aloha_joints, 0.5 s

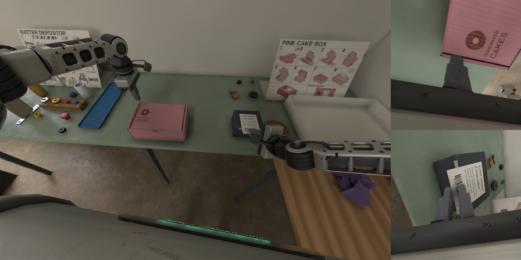R joints 82 54 -128 118 -10 -43 24, 459 -173 85, 73 30 -61, 63 5 78, 11. L joints 83 47 -93 67 89 -80 -63, 538 341 139, 0 0 -100, -99 -11 0, 0. Torso joints 472. Base. Head 9 54. Camera 112 11 535, 58 9 -81, 15 -99 0
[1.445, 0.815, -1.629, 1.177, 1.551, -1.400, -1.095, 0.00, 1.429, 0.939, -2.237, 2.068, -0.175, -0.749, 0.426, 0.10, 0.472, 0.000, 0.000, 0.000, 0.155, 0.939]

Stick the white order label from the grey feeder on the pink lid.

[1.441, 0.807, -1.630, 1.163, 1.553, -1.398, -1.101, 0.00, 1.405, 0.943, -2.200, 2.055, -0.170, -0.742, 0.403, 0.00, 0.472, 0.000, 0.000, 0.000, 0.154, 0.938]
